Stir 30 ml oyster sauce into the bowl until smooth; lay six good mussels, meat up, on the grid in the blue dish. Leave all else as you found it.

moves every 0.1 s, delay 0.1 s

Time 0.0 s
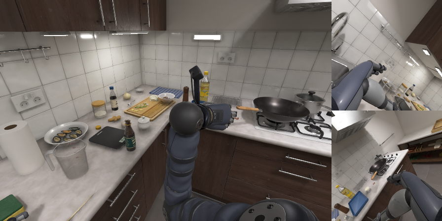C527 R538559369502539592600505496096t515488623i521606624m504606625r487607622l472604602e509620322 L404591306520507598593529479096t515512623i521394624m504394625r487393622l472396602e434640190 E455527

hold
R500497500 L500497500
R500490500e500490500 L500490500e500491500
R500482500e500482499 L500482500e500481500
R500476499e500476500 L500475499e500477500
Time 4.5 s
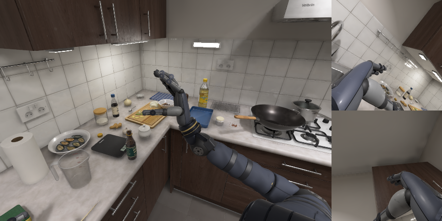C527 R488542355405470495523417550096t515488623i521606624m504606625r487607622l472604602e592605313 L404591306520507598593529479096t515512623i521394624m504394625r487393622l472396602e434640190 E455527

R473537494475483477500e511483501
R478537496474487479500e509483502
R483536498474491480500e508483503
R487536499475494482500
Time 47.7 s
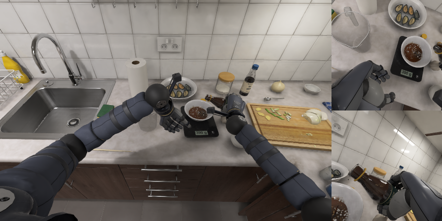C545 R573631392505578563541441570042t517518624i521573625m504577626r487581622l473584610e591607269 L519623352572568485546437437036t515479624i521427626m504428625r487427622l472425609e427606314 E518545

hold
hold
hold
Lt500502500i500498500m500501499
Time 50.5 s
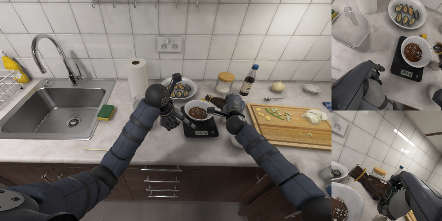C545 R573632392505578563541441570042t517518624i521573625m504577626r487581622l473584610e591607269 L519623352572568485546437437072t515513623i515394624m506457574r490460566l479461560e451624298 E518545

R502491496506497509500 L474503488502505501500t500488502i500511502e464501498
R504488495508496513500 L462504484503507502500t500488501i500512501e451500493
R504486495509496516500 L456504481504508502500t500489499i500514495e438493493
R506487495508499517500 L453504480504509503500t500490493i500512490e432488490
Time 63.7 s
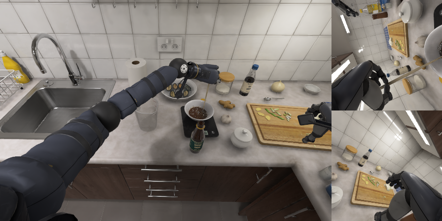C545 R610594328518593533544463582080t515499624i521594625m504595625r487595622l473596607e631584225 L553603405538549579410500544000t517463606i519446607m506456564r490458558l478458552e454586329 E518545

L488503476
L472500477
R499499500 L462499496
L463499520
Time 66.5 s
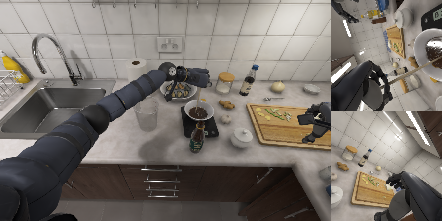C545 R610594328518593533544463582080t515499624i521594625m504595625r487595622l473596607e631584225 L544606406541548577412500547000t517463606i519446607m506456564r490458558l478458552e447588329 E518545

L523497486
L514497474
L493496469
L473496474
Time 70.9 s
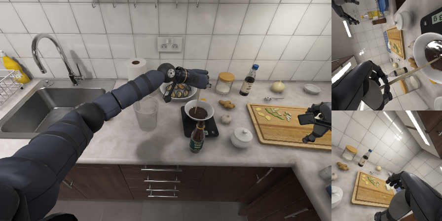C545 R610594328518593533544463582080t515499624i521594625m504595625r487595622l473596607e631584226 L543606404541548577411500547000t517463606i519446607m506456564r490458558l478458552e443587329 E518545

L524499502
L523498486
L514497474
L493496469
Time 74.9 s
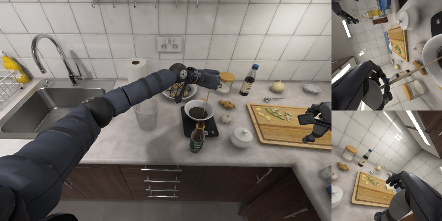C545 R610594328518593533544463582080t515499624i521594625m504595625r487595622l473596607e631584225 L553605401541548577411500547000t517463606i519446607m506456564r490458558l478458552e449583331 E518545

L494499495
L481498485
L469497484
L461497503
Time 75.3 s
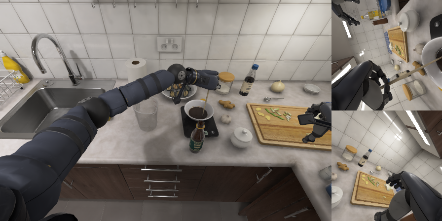C545 R610594328517593533544463582080t515499624i521594625m504595625r487595622l473596607e631584225 L550605398541548577411500547000t517463606i519446607m506456564r490458558l478458552e443583331 E518545

L468498526
L492500542
L520501539
L541500520
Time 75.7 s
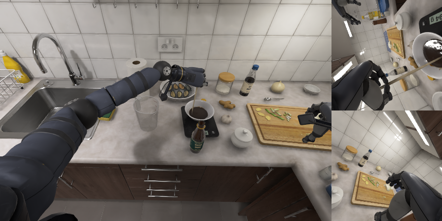C545 R610594328518593533544463582080t515499624i521594625m504595625r487595622l473596607e632584226 L540604406541548577411500547000t517463606i519446607m506456564r490458558l478458552e441584331 E518545

L545499495
L531497470e503496501
L507498458i501504498
L479500461
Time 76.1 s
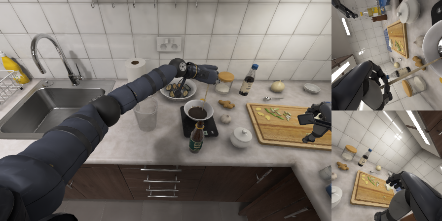C545 R610594328517593533544463582080t515499624i521594625m504595625r487595622l473596607e630584225 L554604406541549577412500547000t517463606i519446607m506456564r490458558l478458552e452581331 E518545

L462501478
L458500506
L469500529
L493500542
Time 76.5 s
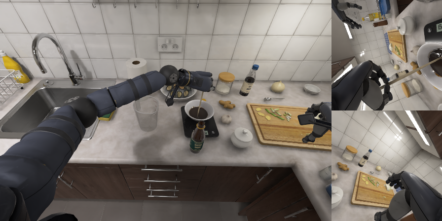C545 R610594328518593533544463582080t515499624i521594625m504595625r487595622l473596607e632584226 L543604397541548578411500546000t518463606i519446607m506456564r490458558l478458552e437582330 E518545

L518501536
L535502515
L536503493e527495502
L522502476
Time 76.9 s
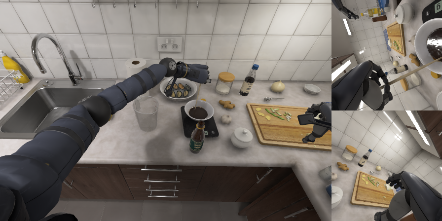C545 R610594327518593532544463582080t515499624i521594625m504595625r487595622l473596607e631584225 L546605410541549577412500547000t518463606i519446607m506456564r490458558l478458552e449582331 E518545

L502501470
L485502475
L477502488
L477501504
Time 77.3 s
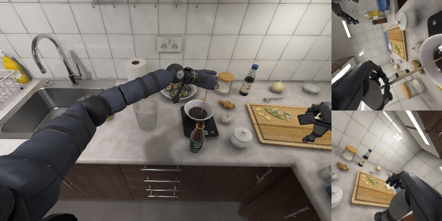C545 R610594328518593533544463582080t515499624i521594625m504595625r487595622l473596607e631584226 L549606400541548578411500546000t518463606i519446607m506456564r490458558l478458552e444582331 E518545

L484500516
L497500522
L510500520
L521499511
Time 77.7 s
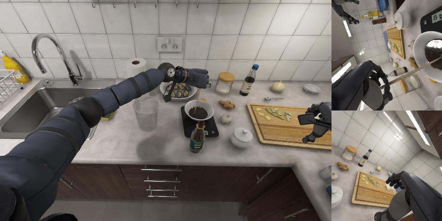C545 R610594328518593533544463582080t515499624i521594625m504595625r487595622l473596607e631584226 L543606405541549577411500547000t518463606i519446607m506456564r490458558l478458552e442583331 E518545

L525499498
L521497482e503493502
L508496472
L487495469
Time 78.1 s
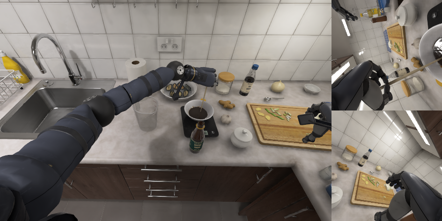C545 R610594328518593533544463582080t515499624i521594625m504595625r487595622l473596607e631584225 L552606405541549577412500547000t518463606i519446607m506456564r490458558l478458552e449581331 E518545

L470497479
L461498503
L469499527
L492499542
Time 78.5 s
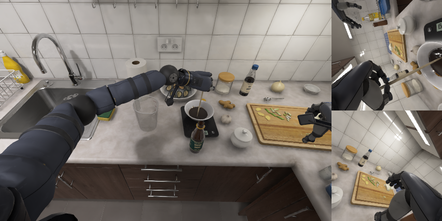C545 R610594328518593533544463582080t515499624i521594625m504595625r487595622l473596607e631584226 L543604398541548578411500546000t518463606i519446607m506456564r490458558l478458552e436581331 E518545

L519500539
L540501520
L544500495e536492502
L531498470
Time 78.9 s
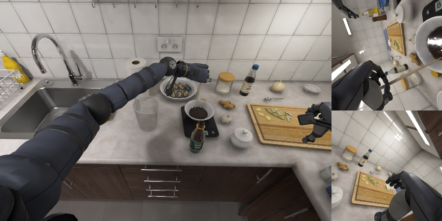C545 R610594327518593532544463582080t515499624i521594625m504595625r487595622l473596607e631584225 L544604411541549577412500547000t518463606i519446607m506456564r490458558l478458552e451580331 E518545

L508498458
L480500460
L461500478
L457501505
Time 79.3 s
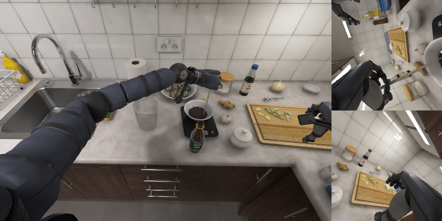C545 R610594328518593533544463582080t515499624i521594625m504595625r487595622l473596607e631584226 L551604398541548578411500546000t518463606i519446607m506456564r490458558l478458552e443578333 E518545

L469500529
L493500542
L518502537
L535503515
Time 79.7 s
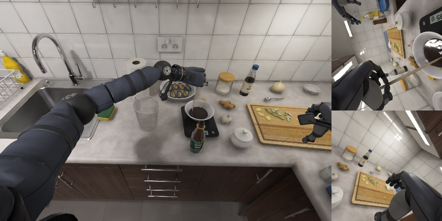C545 R610594328518593533544463582080t515499624i521594625m504595625r487595622l473596607e632584226 L540604406541548577411500547000t518463606i519446607m506456564r490458558l478458552e439580331 E518545

L536503498e531495501
L521500494
hold
L498500500
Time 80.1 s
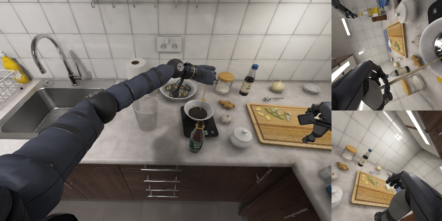C545 R610594328517593533544463582080t515499624i521594625m504595625r487595622l473596607e630584226 L551605409541549577412500547000t518463606i519446607m506456564r490458558l478458552e452579332 E518545

hold
hold
hold
L502500499t501496498i500503499
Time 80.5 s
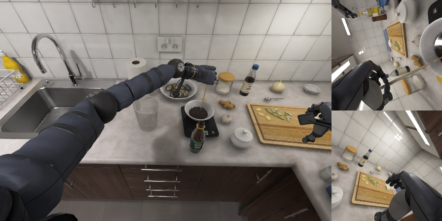C545 R610594328518593533544463582080t515499624i521594625m504595625r487595622l473596607e631584225 L552605409541548577412500547000t518463606i519446607m506456564r490458558l478458552e453579332 E518545

L502500499
hold
hold
hold
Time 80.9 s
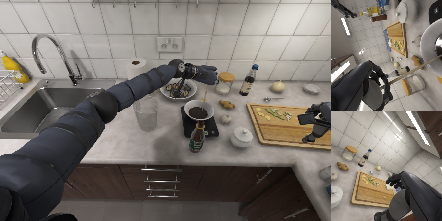C545 R610594328518593533544463582080t515499624i521594625m504595625r487595622l473596607e631584226 L552605409541548577411500547000t518463606i519446607m506456564r490458558l478458552e453579332 E518545

hold
hold
hold
hold
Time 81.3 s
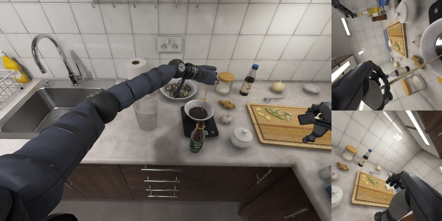C545 R610594328518593533544463582080t515499624i521594625m504595625r487595622l473596607e631584226 L552605409541548577411500547000t518463606i519446608m506456564r490458558l478458552e453579332 E518545

L495495495
L490489491
L489485491
L492484492
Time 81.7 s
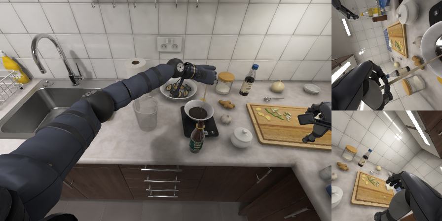C545 R610594328518593533544463582080t515499624i521594625m504595625r487595622l473596607e631584225 L550603407541548578411500546000t518463606i519446608m506456564r490458558l478458552e449578332 E518545

L495484493
L497485495
L498491497
L499496499
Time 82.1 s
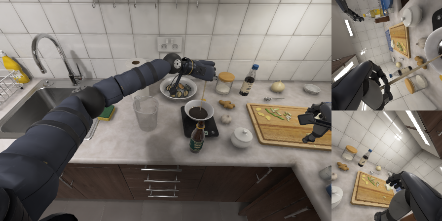C545 R610594328518593533544463582080t515499624i521594625m504595625r487595622l473596607e631584226 L548597404541548577411500546000t518463606i519446608m506456564r490458558l478458552e444575333 E518545

hold
hold
hold
hold
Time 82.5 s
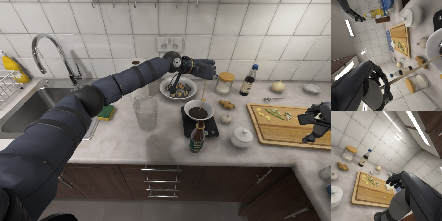C545 R610594328518593533544463582080t515499624i521594625m504595625r487595622l473596607e631584226 L547596404541548577411500547000t518463606i519446608m506456564r490458558l478458552e444574333 E518545

hold
Le503510497
Le507519495
Le508521494
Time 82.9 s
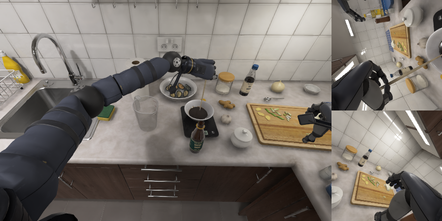C545 R610594328518593533544463582080t515499624i521594625m504595625r487595622l473596607e631584226 L547596404541548577412500547000t518463606i519446608m506456564r490458558l478458552e444576333 E518545

Le509520494
Le511520493
Le513519492
Le513517492
